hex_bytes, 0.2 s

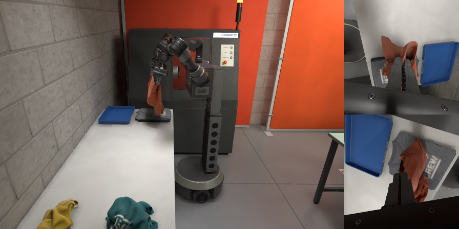R -195 511 2235, -27 96 -1, 83 24 50, 2. L -110 492 1843, -26 96 0, -93 -26 25, 4. Base. Camera 934, 0 39 92, 100 -1 0

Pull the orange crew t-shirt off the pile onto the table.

8CB8A673086981D93CFFF8B082E7A37A681076DFF8800800800
